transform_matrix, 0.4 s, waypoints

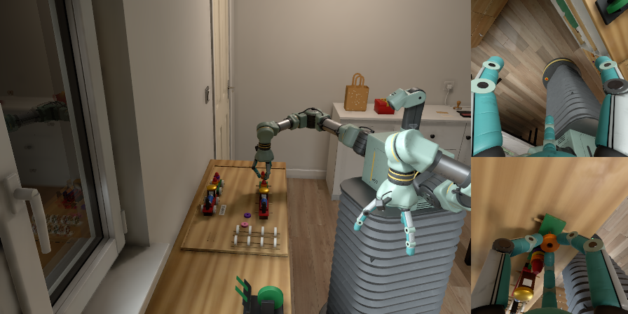R 402 -518 872, 0 -1 -100, -91 41 0, 26, tips 0 -20 145, 18 11 146, -19 11 145. L 364 398 1131, 0 0 -100, 85 -52 0, 142, tips 0 82 147, 71 -41 147, -71 -41 147. Base. Camera 965 1107 1697, -23 -89 -39, -97 25 0
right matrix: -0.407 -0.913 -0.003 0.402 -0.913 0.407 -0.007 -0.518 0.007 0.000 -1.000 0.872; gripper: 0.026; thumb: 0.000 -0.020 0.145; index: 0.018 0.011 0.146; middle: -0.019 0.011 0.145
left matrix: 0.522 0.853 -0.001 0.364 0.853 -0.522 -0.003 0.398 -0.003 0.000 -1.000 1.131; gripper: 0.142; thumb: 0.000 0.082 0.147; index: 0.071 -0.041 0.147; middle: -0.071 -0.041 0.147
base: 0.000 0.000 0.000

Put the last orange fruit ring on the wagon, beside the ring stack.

right matrix: -0.408 -0.913 -0.002 0.403 -0.913 0.408 -0.007 -0.518 0.007 -0.001 -1.000 0.840; gripper: 0.013; index: 0.017 0.010 0.145; middle: -0.018 0.010 0.145
left matrix: 0.522 0.853 -0.002 0.364 0.853 -0.522 -0.003 0.398 -0.004 0.000 -1.000 1.131
